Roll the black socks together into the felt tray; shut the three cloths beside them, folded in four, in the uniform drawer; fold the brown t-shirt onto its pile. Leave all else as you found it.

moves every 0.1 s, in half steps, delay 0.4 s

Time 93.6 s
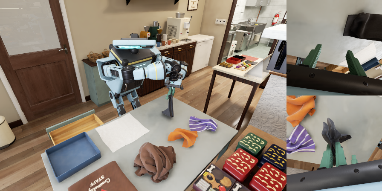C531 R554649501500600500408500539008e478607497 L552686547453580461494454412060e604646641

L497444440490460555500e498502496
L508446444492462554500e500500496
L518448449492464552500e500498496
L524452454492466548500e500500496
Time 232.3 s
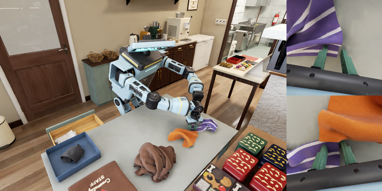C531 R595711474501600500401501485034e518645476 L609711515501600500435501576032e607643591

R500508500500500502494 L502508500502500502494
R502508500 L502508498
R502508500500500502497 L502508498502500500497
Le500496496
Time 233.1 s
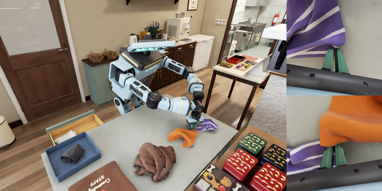C531 R596711475500600500401500484007e520645478 L610711514501600500435500576007e606643590

hold
hold
R494498502500508502500 L502498502
R486486503500514502500 L501486508
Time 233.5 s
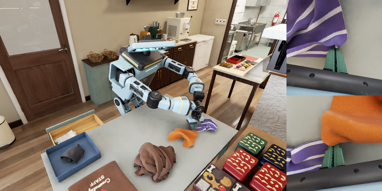C531 R596711475500600500401501484002e520644478 L610711514500600500435500576002e606642589

R479472506500518500500 L501474512
R473464510500522500500 L499464512
R469460510500524500500 L499460514
R469458510500526500500 L499458516
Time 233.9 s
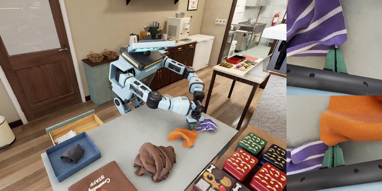C531 R595711475500600500401500488002e520644477 L610710514500600500435500576002e607642589

R469458510502528502500 L501458518
R469458512502528502500 L501458516
R471462510500524502500 L501462516
R473466508500522500500 L499466514
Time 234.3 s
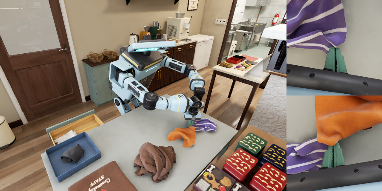C531 R589701477501600499400501508002e512641469 L610701518500600500435500576002e610637594

R479472506500518500500e483484485 L499474512
R484480503500514502500 L501480508e506482506
R490490501 L502488504
hold
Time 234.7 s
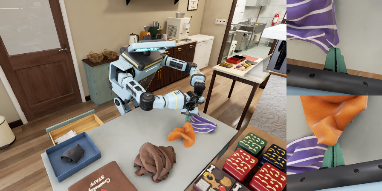C531 R582693479501600500404501527002e506639464 L610693521500600500435500576002e613633598

hold
hold
hold
R494490506500506500500 L495492508500496500500
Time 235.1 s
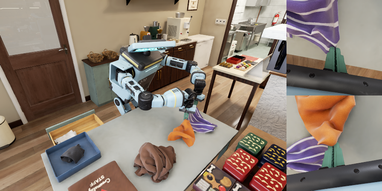C531 R580690480500600500406500533002e505637463 L610690522500600500435500576002e614631599

R485480511500510500500 L487482513500494500500
R477472514500512500500 L483472519500490498500
R473470518500516500500 L476468520502488500500
R470464520500518500500 L474464522502486500500
R468460522502520502500 L474460524502486500500
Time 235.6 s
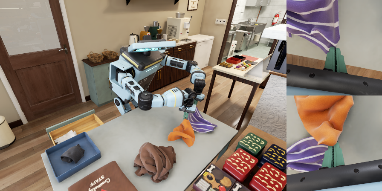C531 R579688481500600500407500536002e505636463 L609688523500600500433500574002e614631599

R466458522502520502500 L474458524500486500500
R468458520500518502500 L476456524500486500500
R473456516500516502500 L478456520502488500500
R477458514500512502500 L481458517502490500500
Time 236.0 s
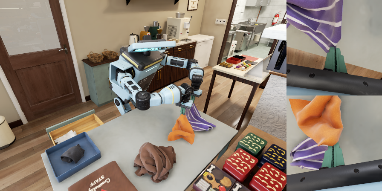C531 R573681485501600500411501546002e501634460 L604681527500600500427500568002e616628603

R483456511498506498500e492474493 L485458513498494498500e503472508
R487454507496502496500e492470493 L489456511498498496500
R487452507494502496500e494470496 L491450509496500496500
R487448507494500496500e492460495 L491446507496500496500
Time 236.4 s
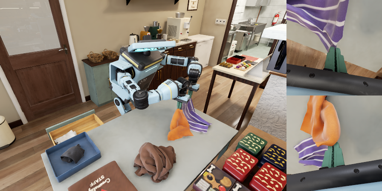C531 R567671489500600500418500558002e498631458 L598671532500600500421501561002e617623606

R490446505496500496500e488450495 L491446507498500494500
R490444505496500496500e488446497 L491446507498500494500
R490444505496500496500e488444499 L491444507496500496500
R492446505496500498500e490448501 L493446508496500496500
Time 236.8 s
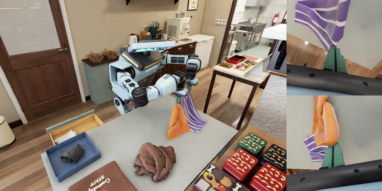C531 R564660492505600497419506559002e496623457 L595660534504600496420505559002e617616608

R492448503496500498500e492454503 L494448506498500496500
R492452503498500498500e492454505 L494452506498500496500
R494456502498500498500e490458505 L496456504498500496500e494460506
R496460502498500498500 L496460504e491454507
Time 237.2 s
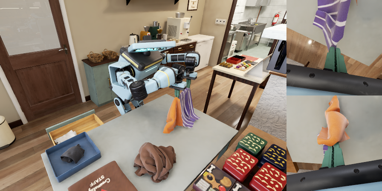C531 R562648493508599494420510559002e494611457 L593647536508600494420510559002e617609609

R494468502498500498500e491466507 L498468504498500498500e494468506
R496476502498500498500e490468505 L498476502e496482504
R498490500 L500490502
L502492500500500498500
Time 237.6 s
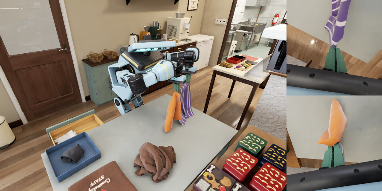C531 R561638494510599493420512559002e492603458 L592638537510599492420513559002e615601610

hold
hold
hold
hold
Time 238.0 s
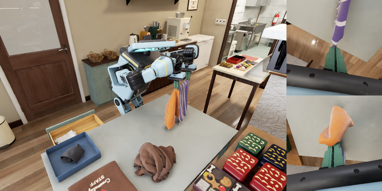C531 R560634494512599492420514559002e491598458 L591634537511599491420514559002e615599611

hold
hold
hold
hold
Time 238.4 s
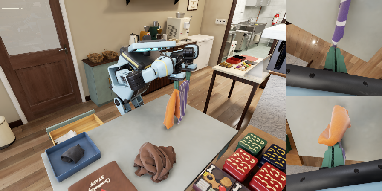C531 R560634494511599492420514559002e491598458 L591634537511599491420514559002e614599611

hold
R504500498 L506502500 B498500498
R510500497498498500500 L510502501502498500500 B496500497
R516500497 L514500501 B494500495
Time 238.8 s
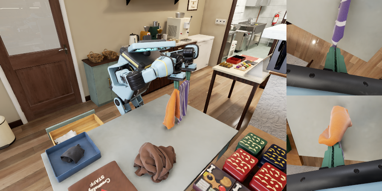C531 R560634494511599492420514559002e491598458 L591634537511599491420514559002e614599611

R520500498500496500500 L516500501500498500500 B492501493
R524502496 L522502502500496500500 B490501492
R531502494500496500500 L526500502500496500500 B489501491
R535500495498496500500 L528500500500496500500 B488500490
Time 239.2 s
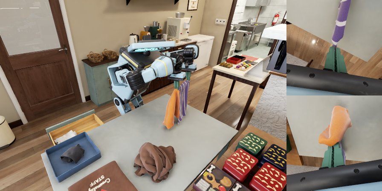C531 R560634494512599492420514559002e490598460 L592634537511599492420514559002e614599610

R537500493498494500500 L532500498500494500500 B487500488
R539502493500494500500 L534502499500494498500 B485501487
R541502493500496500500 L534500501500494498500 B485501487
R543500493498496500500 L536500503500494500500 B484501487
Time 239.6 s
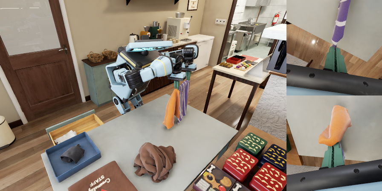C531 R561634495512599492420514559002e488599463 L591634537511599491420514559002e612600612

R543500493498494500500 L536500501500496500500 B484501487
R541502493500494500500 L536502501502496500500 B485501487
R541502493500494500500 L534502501502494500500 B486501488
R539502491500494500500 L532502498500494498500 B486501488
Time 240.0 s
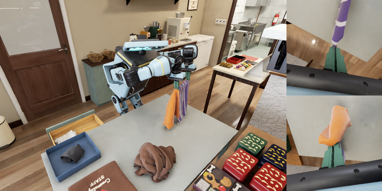C531 R560634495511599492420514559002e485599470 L591634537511599491420514558002e609601612

R537500493 L530502500500496498500 B487501489
R533500494498496500500 L528500500500496500500 B488501490
R529500494498496500500 L526500500500496500500 B490500492
R523502494e515494513 L522502500e500494504 B492500493
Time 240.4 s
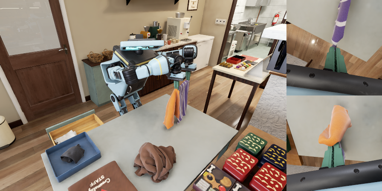C531 R560635495511599492420513558002e482600479 L591634537511599492420514558002e605601613

R519502493500498500500 L516502499500498500500 B493500494
R512500495500498500500 L512500501 B495501496
R508500499 L508500501 B497500498
hold
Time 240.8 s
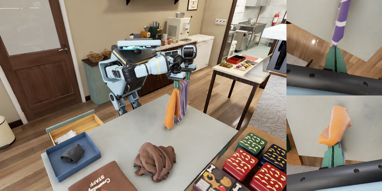C531 R560634495511599492420514559002e481600486 L591634538511599492420514558002e602602614

hold
hold
hold
hold
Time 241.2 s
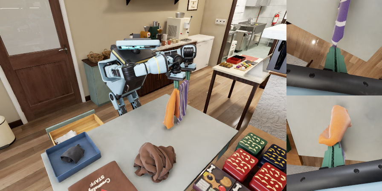C531 R560634495511599492420514559002e480599489 L591634538511599491420514559002e601601615

R500500500 L500500500
hold
hold
hold
